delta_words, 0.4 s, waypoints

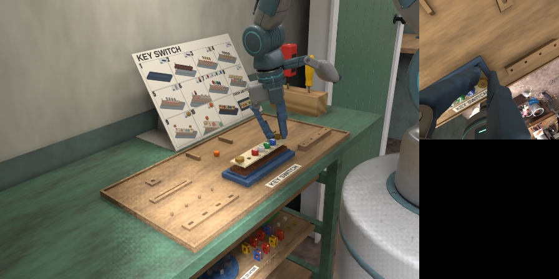R 162 374 875, 18 98 1, 98 -18 1, 18. Camera 442, -2 40 92, 100 6 0

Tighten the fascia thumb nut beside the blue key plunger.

R right 5 down 2 near 12 cw 55 close 10
